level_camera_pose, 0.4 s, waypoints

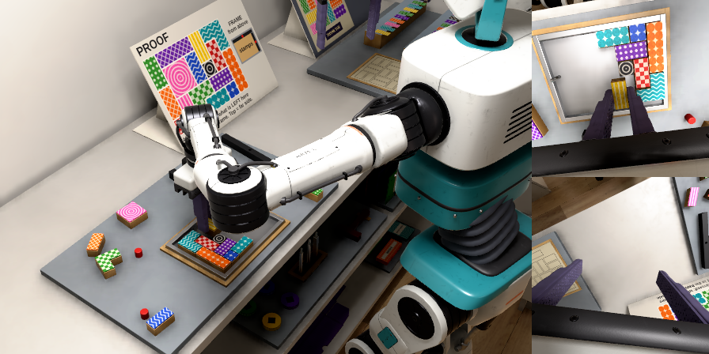R 196 729 1432, -1 100 1, -92 -1 -38, 128. L -126 931 986, 0 100 0, -59 0 -81, 23. Base. Camera 992, 0 63 77, 100 0 0
R549682608499600501408499462128 L468733497500600500441500419023 B500500500

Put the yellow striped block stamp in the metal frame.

L469736496500600500442500418033
